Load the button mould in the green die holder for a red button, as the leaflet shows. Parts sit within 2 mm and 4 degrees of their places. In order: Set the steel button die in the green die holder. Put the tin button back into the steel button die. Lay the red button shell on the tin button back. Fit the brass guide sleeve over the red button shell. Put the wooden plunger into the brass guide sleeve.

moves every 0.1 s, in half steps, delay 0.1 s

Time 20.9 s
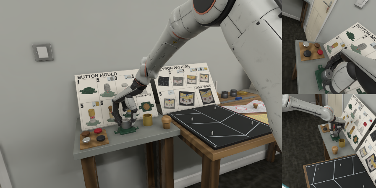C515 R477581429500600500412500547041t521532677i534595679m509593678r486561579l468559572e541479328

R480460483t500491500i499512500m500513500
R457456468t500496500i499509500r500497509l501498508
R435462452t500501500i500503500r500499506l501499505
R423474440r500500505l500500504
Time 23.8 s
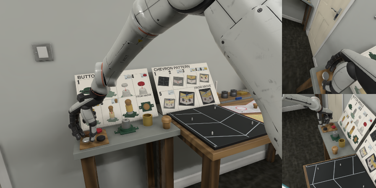C515 R437584401500600500412500547043t521533677i534597678m509598678r486557593l470555584e527476317

R502502499t500504500i500494500m500495500
Rt500504500i500494500m500495500
R502498499t500505500i500494500m500495500
Rt500499500i500493500m500495500
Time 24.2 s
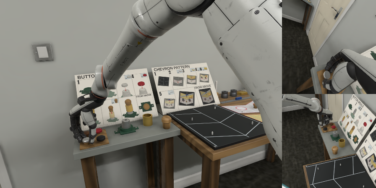C515 R437585401500600500412500547032t521537677i534589678m509592678r486557593l470555584e527476317

Ri500493500m500495500
Ri499499499m500495500
Rm500495500
Rm500495500
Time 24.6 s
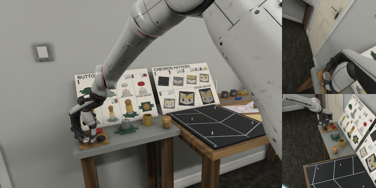C515 R437585401500600500412500547029t521535677i534585678m509585678r486557593l470555584e527476317

Rm500495500
Rt500506499i500499500m500499499
R502494499t500510498i500497499m500498498r500500498l500501498
R504490498t501513497i500495498m500496497r500500496l501500496
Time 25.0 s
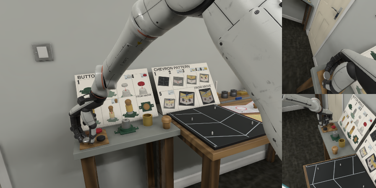C515 R437585401500600500412500547028t521536677i533586678m509583678r486557593l470555584e527476317

R505476502r500500496l501501496
R513466507t500507499i499496499m500496498r500500496l501501496
R532460524500504500500t500507499r500500496l501501496
R555462537500510500500r500501496
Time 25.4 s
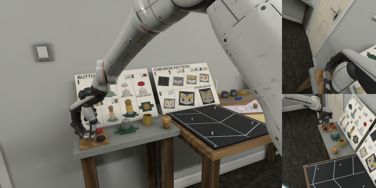C515 R441579403500600500412500548026t521537677i534586678m509583678r486557587l470557578e529474316

R574464552500518500500r500501496l500501497
R584470560500522500500r500501496l500501497
R588474563499522498500t500509498r500501496l500501497
R590480562499522498500t500510498
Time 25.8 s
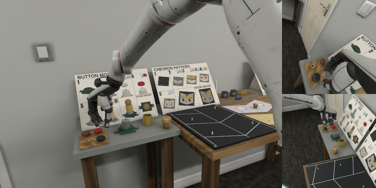C515 R455573414499600500419499559026t521537677i533586678m509583678r486558583l470558575e535473316

R584488559501518497500t501511498i499495499m499495498r499502498l500501498
R576494553502512499500t501509498i499496499m500496498
R559502542t501510498m500495498r499502499l500501499
R539508528t500509498m500496498r500502499
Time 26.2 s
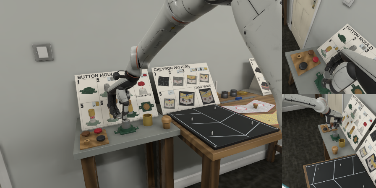C515 R473571427499600500426500568026t522538677i533586678m509583678r486560580l469559573e540472318

R521510514i500495498
R508506503t500510498m500495498
Rt500509499i499496499m500496499
R502500499t500507499
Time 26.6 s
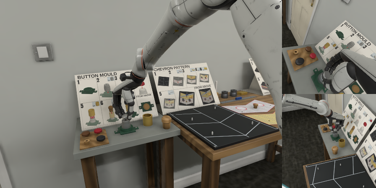C515 R476573430500600500426500567026t521538677i534586678m509583678r486561580l469560572e541474321

hold
hold
Ri500496499
hold
hold
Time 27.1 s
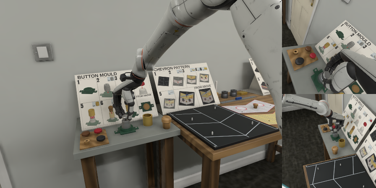C515 R477573430500600500426500567026t521538677i534586678m509584678r486561580l469560572e541474321

hold
hold
R501498497
hold
hold
R499498498
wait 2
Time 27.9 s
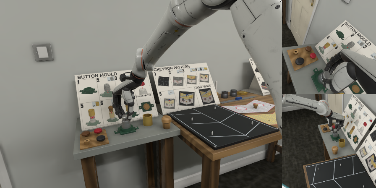C515 R476573430500600500426500567026t521538677i534586678m509584678r486561580l469560572e541474321

R503500501496500500500
R504500503492500502500
R502502504
R502504499
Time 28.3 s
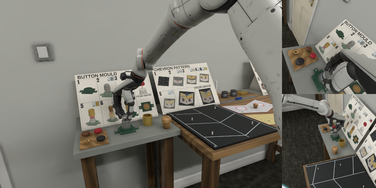C515 R477573430499600497426502567026t521538677i534586678m509584678r486561580l469560572e541475322

R501506497
R501510497
R501512497
Rt501510498i499496499
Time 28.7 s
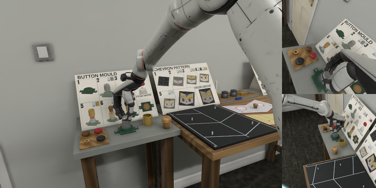C515 R476574430499600497426501567026t521537677i534585678m509583677r486561580l469560572e541475323

Rt501511498i499496499
R503510496
Rt500512497i499495498
hold
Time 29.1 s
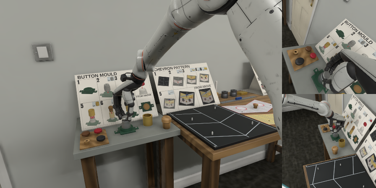C515 R476574430499600497426501567026t522537677i534585678m509582677r486561580l469560572e541475323

hold
R503508496
R503504496
R503500496
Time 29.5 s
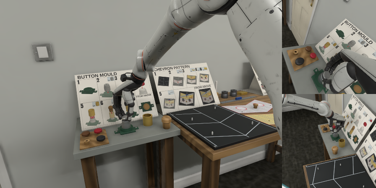C515 R476574430499600497426501567025t522537677i534585678m509582677r486561580l469560572e541475323

R503494496
R501494497
R501494497t500509498i499496499m500497499
Rt500507499
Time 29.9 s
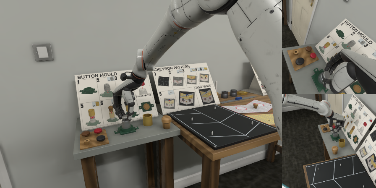C515 R476574430499600497426502567026t521538677i534586678m509584678r486561580l469560572e541475323

R502496499
hold
hold
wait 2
R501500502
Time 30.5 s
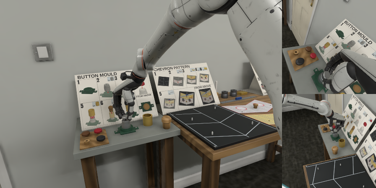C515 R476573430499600497426502567026t521537677i534586678m509584678r486561580l469560572e541475323

hold
R502502499
R501506497
R501510497
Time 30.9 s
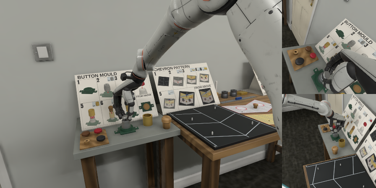C515 R476574430499600497426502567026t521537677i534586678m509584678r486561580l469560572e541475323

R502508499
R502504499
hold
Rt500510498
Rt500511498i499495499
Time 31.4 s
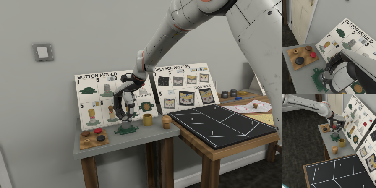C515 R477575430499600497426502567026t521537677i533586678m509583678r486561580l469560572e541475324

hold
Rt500508498i499496499
R501504497t500503500i500499500m500499500
Rt500499500i500501500m500501500
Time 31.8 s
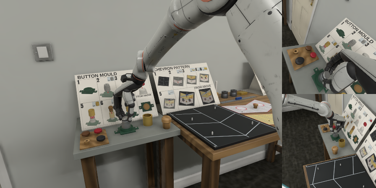C515 R477575430499600497426501567026t521537677i533586678m509583678r486561580l469560572e541475324

Rt500499500m500502500
R501500497t500498500i500502500m500503500
R501496497t500498500i500503500m500503500
R499490498t500495499i500508499m500508500r500499502l500499502
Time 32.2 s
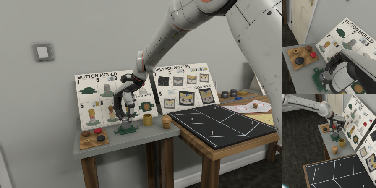C515 R477576430499600497426502567030t521535677i534587678m509585678r486561580l469560572e541475324

R492480497t500491500i500513500m500516500r500500505
R478472496t500488500i500516500m500519500r500497508l501497507
R453476490502500499500t500492500i500512500m500514500r500498505l501499504
R429488484t500498500i500507500r500499503l501498507
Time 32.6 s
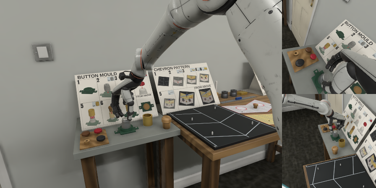C515 R474572430499600497426502567055t521526677i534601678m509602678r486560585l469558576e540475323

R413500479504500498500t500502500r500500503l501499506
R410508481l501498504
R414514481504500500500r500500503l500500502
R427520483r500500503l500500501
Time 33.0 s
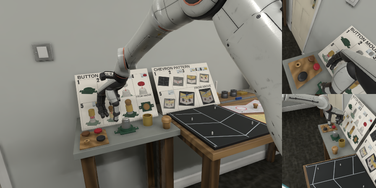C515 R457572426500600498426502568063t521524677i534608678m509608678r486558590l470555583e533477323

R446520487504500503500
R467520492r500499502
R485512497
R495508498
